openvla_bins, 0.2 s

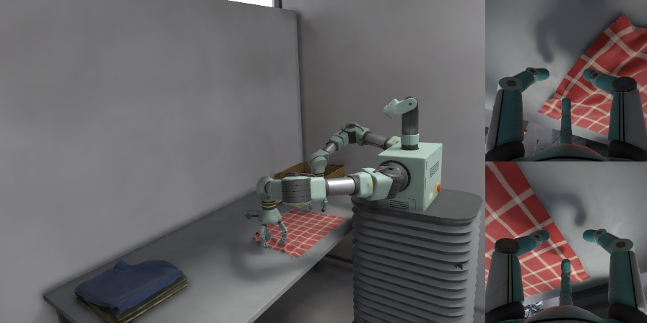R 388 231 1788, 8 97 24, 98 -4 -17, 61, tips 0 -38 146, 33 19 147, -34 19 147. L 119 333 1465, 8 97 24, -36 -19 91, 62, tips 0 38 147, 33 -19 147, -34 -20 147. Base. Camera 1492, -8 -97 -24

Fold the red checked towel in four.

128 133 130 128 128 128 110 128 128 128 128 128 128 128 128 128 128 134 129 128 128 128 110 128 128 128 128 128 128 128 128 128 128 128 128
